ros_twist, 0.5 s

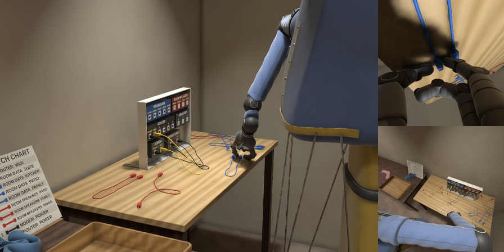R 315 -822 844, 17 -61 -78, 85 -31 43, 0, tips 0 -27 168, 15 13 178, -15 -25 119. Base. Camera 290 1586 1573, 12 -96 -23, -99 -13 0

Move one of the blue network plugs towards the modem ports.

twist: {linear: {x: 0.000, y: -0.001, z: -0.001}, angular: {x: 0.00, y: -0.01, z: 0.00}}
gripper: {position: 0.000}
thumb: {thumb_x: 0.000, thumb_y: 0.002, thumb_z: -0.010}
index: {index_x: 0.000, index_y: 0.000, index_z: 0.000}
middle: {middle_x: 0.000, middle_y: 0.000, middle_z: 0.000}
cmd_vel: {linear: {x: 0.000, y: 0.000}, angular: {z: 0.000}}
